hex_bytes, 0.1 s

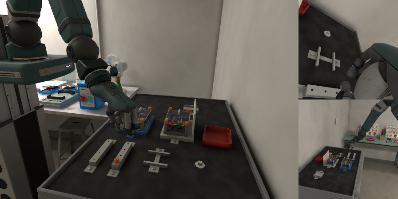R -63 246 426, 5 100 -5, 74 -7 -67, 6, tips 18 32 106, 18 62 108, 7 44 74. Base. Camera 315, 0 33 94, 100 -1 0

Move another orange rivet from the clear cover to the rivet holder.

91E79B7F3805811776F07800800800800800800800800800800800800
